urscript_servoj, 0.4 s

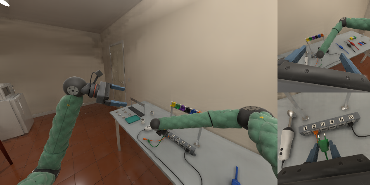R joints 93 34 -114 102 -126 89 126, 838 -200 144, 40 -49 -78, -77 -64 0, 34. L joints 48 29 -10 134 -96 82 -16, 600 102 587, 35 -88 -31, -91 -23 -35, 110. Torso joints 747. Camera 159 4 751, 95 4 -31, 4 -100 0
servoj([1.6241, 0.5866, -1.9947, 1.7813, -2.2031, 1.5510, 2.2032]) # right
rq_move(177) # right
servoj([0.8437, 0.5006, -0.1671, 2.3468, -1.6823, 1.4352, -0.2749]) # left
rq_move(0) # left
set_torso([0.747])

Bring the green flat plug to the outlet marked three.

servoj([1.5391, 0.6578, -1.9220, 1.6840, -2.0212, 1.3521, 2.0365]) # right
rq_move(204) # right
servoj([0.8484, 0.5003, -0.1676, 2.3451, -1.6811, 1.4365, -0.2724]) # left
set_torso([0.745])
